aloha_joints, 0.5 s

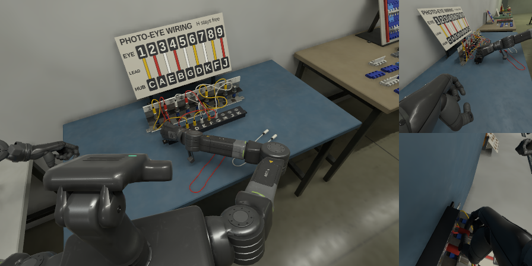R joints 71 43 -80 103 12 -31 -10, 624 -98 59, 91 -12 -40, 14 99 2, 2, tips 18 34 106, 19 57 108, 6 45 63, -10 43 55, -22 42 51. L joints 62 71 -39 103 112 -75 3, 432 274 162, -27 -39 -88, -82 57 0, 9, tips 17 -30 106, 18 -65 108, 7 -43 74, -10 -40 66, -21 -39 60. Torso joints 243. Base. Camera -99 -124 785, 67 -10 -74, -21 -98 -6
[1.087, 1.235, -0.679, 1.803, 1.961, -1.317, 0.058, 0.10, 0.017, -0.030, 0.106, 0.018, -0.065, 0.108, 0.007, -0.043, 0.074, -0.010, -0.040, 0.066, -0.021, -0.039, 0.060, 1.234, 0.747, -1.399, 1.804, 0.211, -0.539, -0.177, 0.02, 0.018, 0.034, 0.106, 0.019, 0.057, 0.108, 0.006, 0.045, 0.063, -0.010, 0.043, 0.055, -0.022, 0.042, 0.051, 0.243, 0.000, 0.000, 0.000]

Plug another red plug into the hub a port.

[1.088, 1.233, -0.680, 1.801, 1.960, -1.318, 0.058, 0.10, 0.017, -0.029, 0.106, 0.017, -0.065, 0.108, 0.007, -0.044, 0.073, -0.010, -0.040, 0.066, -0.021, -0.039, 0.060, 1.179, 0.746, -1.361, 1.784, 0.163, -0.495, -0.143, 0.00, 0.021, 0.046, 0.099, 0.021, 0.046, 0.101, 0.006, 0.045, 0.063, -0.010, 0.043, 0.056, -0.022, 0.042, 0.050, 0.243, 0.000, 0.000, 0.000]
